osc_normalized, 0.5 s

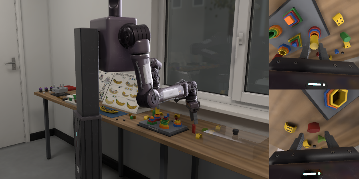R 501 -134 77, 17 -6 -98, 36 93 0, 60. L 396 116 116, 16 -6 -99, 32 95 0, 25. Base. Camera -483 -1344 556, 43 88 -19, 90 -44 1

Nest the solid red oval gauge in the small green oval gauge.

[0.002, -0.006, -0.063, -0.001, 0.003, -0.019, -0.10, -0.003, 0.006, -0.038, 0.005, -0.011, -0.013, 1.00, 0.000, 0.000, 0.000]
